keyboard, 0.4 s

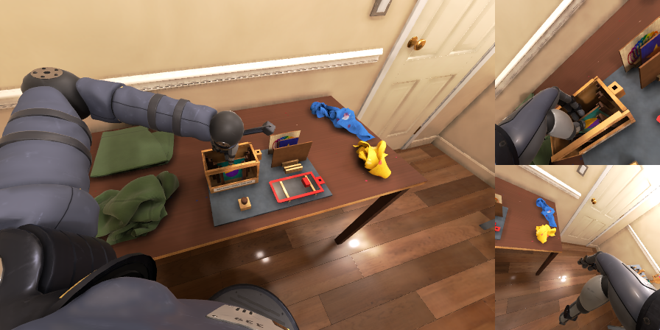R 574 178 63, 0 100 0, 35 0 93, 96, tips 15 -12 123, 21 106 124, 4 106 125, -13 107 122, -28 104 102. L -57 437 401, -2 100 -4, 23 -4 -97, 5, tips 15 -36 124, 23 -57 125, 6 -56 125, -10 -43 56, -22 -42 50. Base. Head 21 49. Camera 559, 0 76 65, 100 0 0

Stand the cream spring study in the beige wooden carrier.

L> r10 z6 thumb 0 1 0 index 0 -1 0 middle 0 -2 0 ring 0 4 6 little 0 2 6
